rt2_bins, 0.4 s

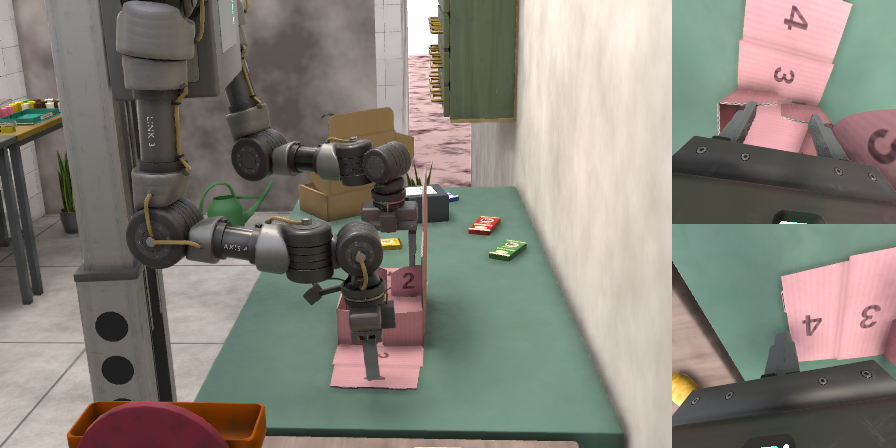R 359 -323 38, 7 -3 -100, 7 100 -3, 0. L 420 69 82, 2 4 -100, 99 -14 2, 73. Base. Camera 319 -1483 654, -1 95 -30, 100 -1 -4

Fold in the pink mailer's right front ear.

0 128 123 125 133 133 134 253 128 128 128 128 128 128 84 128 128 128
